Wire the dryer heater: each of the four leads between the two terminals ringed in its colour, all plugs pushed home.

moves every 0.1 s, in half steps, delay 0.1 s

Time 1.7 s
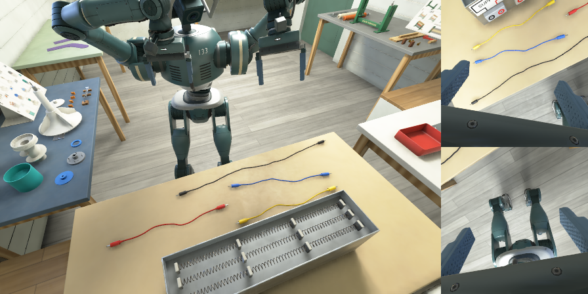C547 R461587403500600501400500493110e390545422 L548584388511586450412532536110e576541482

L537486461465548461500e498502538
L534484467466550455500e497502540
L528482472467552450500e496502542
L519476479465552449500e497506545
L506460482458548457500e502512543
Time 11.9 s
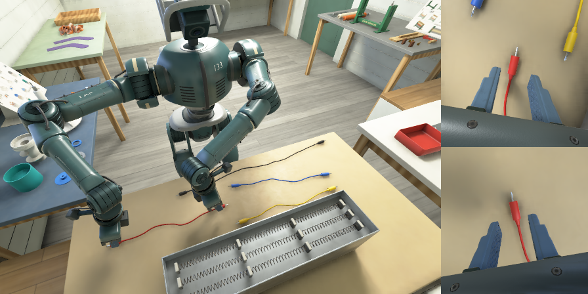C547 R415664306475597492467499594036e378587359 L496664334525596509533501406036e533590380

R492524497 L506524502
R488538498500502500500 L509538503500498500500
R486544497 L511542506
R488536498500502500500 L509534505
R492524497 L505522504
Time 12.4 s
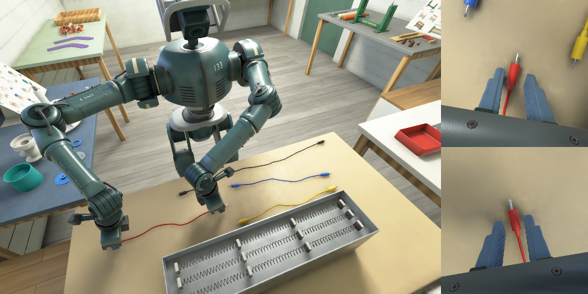C547 R413671305475597492467499595026e378590359 L498672335524596510534501406026e535594380

R497514497e498516499 L502514501
R498510499 L502510501
hold
hold
R500508500500500500474 L502506501501500498474
hold
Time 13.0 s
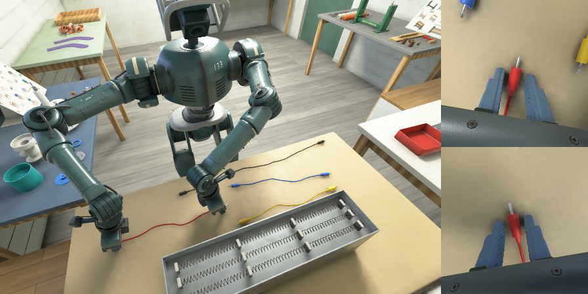C547 R412673305475597492468499595026e377593359 L499674335524597509534500406026e535595380

hold
hold
hold
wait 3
R503494497 L498492495
R513480500500498500500 L498478495500502500500
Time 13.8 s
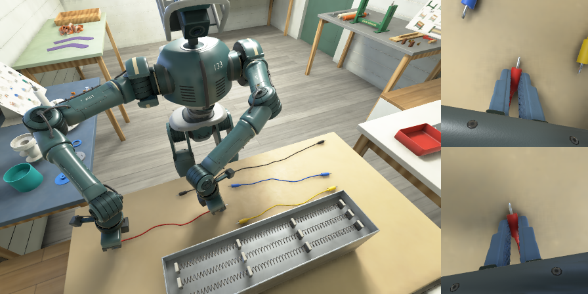C547 R412673305475597493468499595012e377593359 L499674336525596509534500406011e535595380

R540462507500486500500 L513462498500514500500
R568454517500470500500 L535454503500528500500
R592454523498458499500 L556456504500540500500
R603462525498452499500 L566462504500548500500
R611464528500450500500 L573466504500552500500
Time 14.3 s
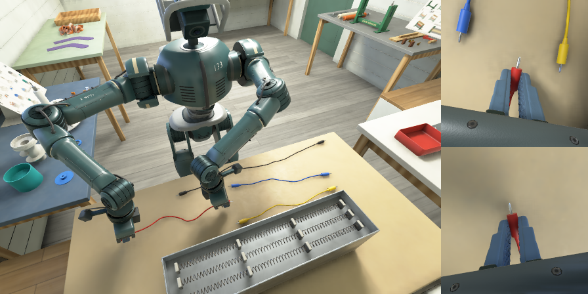C547 R425665308477597488451500587012e380589357 L505665335526596505516500401011e543588381

R613464528500450500500e554476472 L572466506501552498500
R613466528500448500500e558476473 L572470506501552498500
R611470528498448499500e562478475 L572476506501550498500e569470534
R613476528500448500500e568482475 L575480504500550500500e571474539
R615482529500450500500e574484477 L575484504500550500500
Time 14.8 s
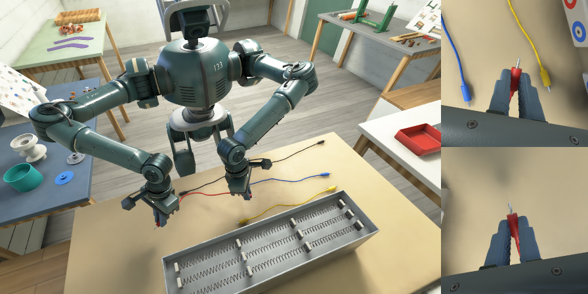C547 R454656315485596478417500555012e394584350 L524657337526596492470500405011e562579388

R617488528500450500500 L576492505500550500500
R617492528500450500500 L576498505501552498500
R617496530501450498500 L578502506501552498500
R617500530501450498500 L576506505500550500500
R617500530498450499500 L576510505500550500500
